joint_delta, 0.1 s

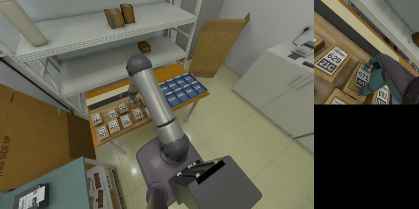R joints -2 57 1 92 -11 2 11, 621 43 833, -13 0 -99, 99 4 -13, 44, tips 9 -7 124, 20 62 126, 6 44 74, -10 40 66, -22 39 59. Torso joints 745. Base. Camera 4 120 1619, 49 -27 -83, -47 -88 0

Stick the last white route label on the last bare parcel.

R498506497499501501501504t500500500i506510500m500500500r500500500l500500500 B500500500
